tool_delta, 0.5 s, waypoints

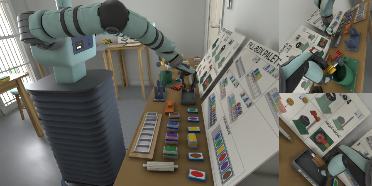R 189 319 724, -1 100 0, 97 1 -25, 17, tips 13 24 104, 17 54 105, 3 54 105. L 111 264 977, 0 100 -1, -72 0 69, 17, tips 13 -24 104, 18 -54 106, 3 -55 105. Base. Camera 386, -4 42 91, 99 11 0

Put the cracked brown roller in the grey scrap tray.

R501500508499500500485t501513496i500492498m500495498 L500500499500500500485t502486496i499511497m500504499 B500500500
